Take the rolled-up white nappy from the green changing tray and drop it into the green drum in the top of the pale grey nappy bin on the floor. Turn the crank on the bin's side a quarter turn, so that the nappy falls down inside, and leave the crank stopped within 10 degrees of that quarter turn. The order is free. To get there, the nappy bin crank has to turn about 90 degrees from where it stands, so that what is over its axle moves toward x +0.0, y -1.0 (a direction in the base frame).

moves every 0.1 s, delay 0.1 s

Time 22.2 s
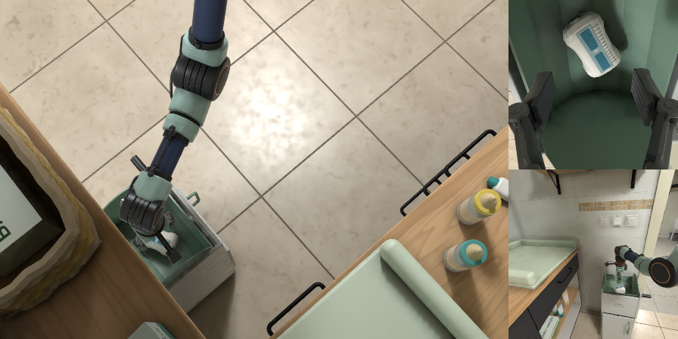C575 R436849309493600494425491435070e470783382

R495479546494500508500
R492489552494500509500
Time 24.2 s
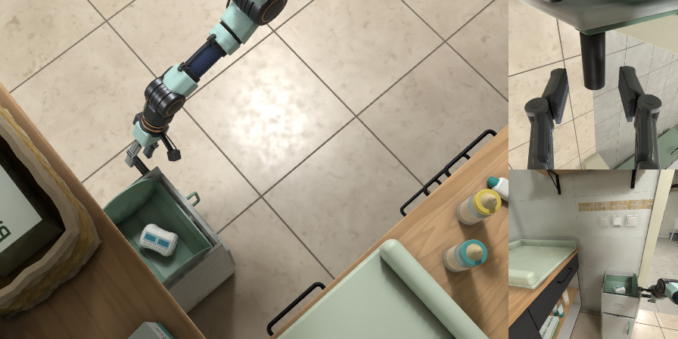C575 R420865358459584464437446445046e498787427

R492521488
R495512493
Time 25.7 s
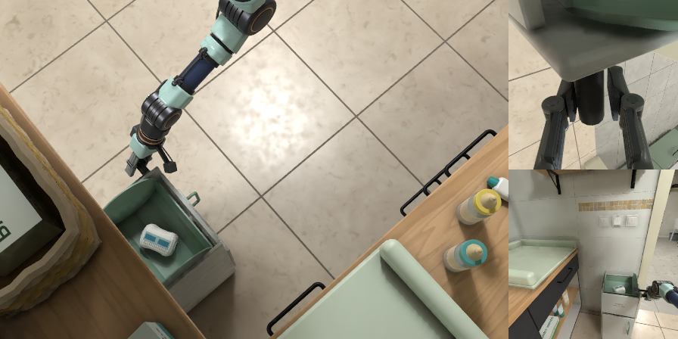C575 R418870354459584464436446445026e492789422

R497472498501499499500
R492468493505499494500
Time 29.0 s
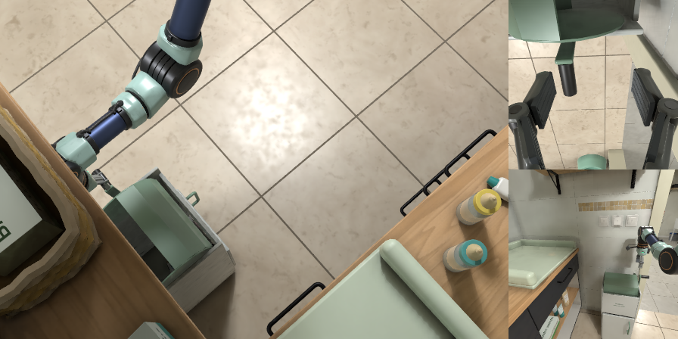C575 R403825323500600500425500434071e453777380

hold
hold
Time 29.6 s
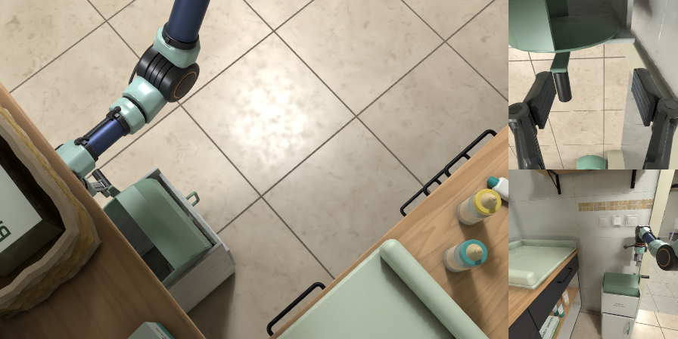C575 R403824320500600500425500434071e453776378

hold
hold
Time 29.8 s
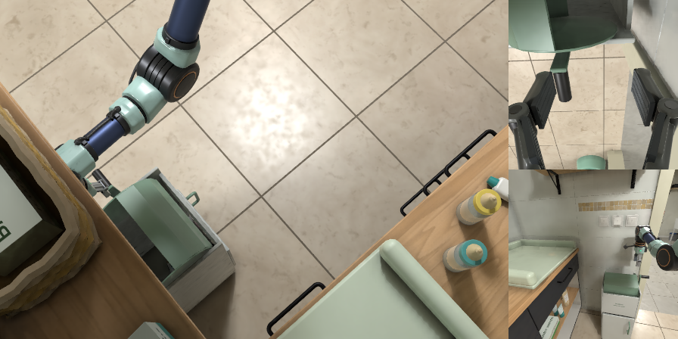C575 R403824320500600500425500434071e453776378

hold
hold
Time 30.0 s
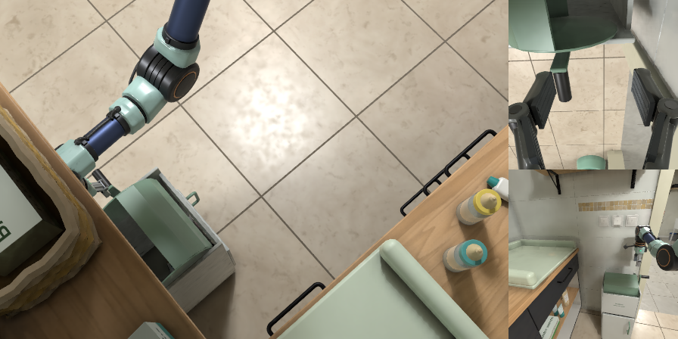C575 R403824320500600500425500434071e453776378

done
